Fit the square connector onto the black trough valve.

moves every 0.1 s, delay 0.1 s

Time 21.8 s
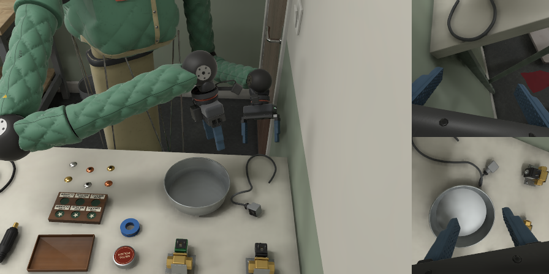C544 R506701447517595474537469412066e373680428 L546753504500568427415539536110e496760647

R531537486491488512500
R531537487491488512495
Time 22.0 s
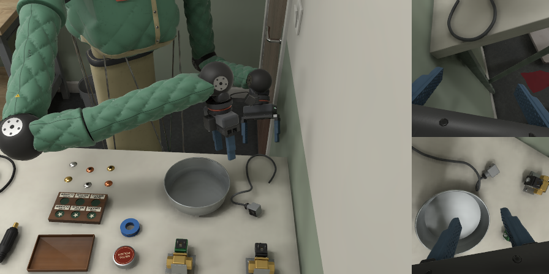C544 R513708444510595469548468418061e382679427 L546753504500568427415539536110e496760647

R531536486491488512500
R532537486491488513495
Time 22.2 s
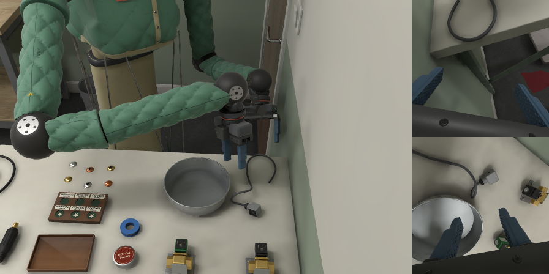C544 R520715441505593464557468425056e390678427 L546753504500568427415539536110e496760647

R529535487492489512500
R526531488493490510500
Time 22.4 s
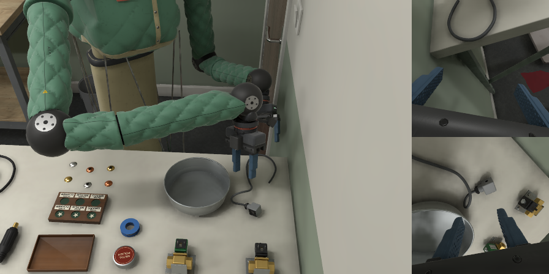C544 R525721439500592460565469430051e399676428 L546753504500568426415539536110e495760648

R519524490495492507500 L499501498
R513517493496494505500
